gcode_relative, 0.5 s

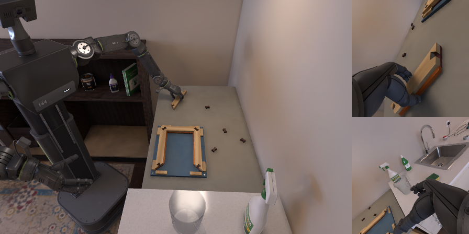R 544 -182 346, 16 88 -44, 92 -29 -25, 81, tips 13 -10 103, 18 89 104, 3 90 105, -11 90 102, -24 88 86. L 330 660 5, 9 30 -95, -98 -16 -14, 37, tips 12 -15 105, 20 -64 105, 6 -65 105, -8 -33 50, -18 -33 45. Base. Camera 988 -322 881, -42 62 -66, 83 56 -1

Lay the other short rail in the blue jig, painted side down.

T2 G91 G1 X7.8 Y-19.6 Z39.6 A0.0 B0.2 C-3.5 S22.1
T2 M100 (thumb) 0.1 -0.2 -0.9
T2 M100 (middle) -0.7 -1.1 -0.6
T2 M100 (ring) 0.2 0.1 -2.0
T2 M100 (little) -0.4 -1.1 -1.6
